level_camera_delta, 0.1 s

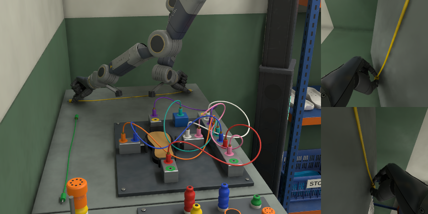R 117 583 1626, 73 63 26, -25 -11 96, 5, tips 11 34 123, 15 63 125, 6 44 74, -10 40 66, -21 39 60. L -370 581 1507, -72 69 -10, 23 11 -97, 0, tips 13 -37 122, 17 -59 124, 7 -44 69, -10 -40 61, -21 -40 55. Base. Camera 593, 0 38 93, 100 0 0

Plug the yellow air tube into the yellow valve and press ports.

R501502499500500500503t505498501i500498500m500500500r500500500l500500500 L501505497499500499500t506491498i501510497m500500497r500500498l500500498 B500500500
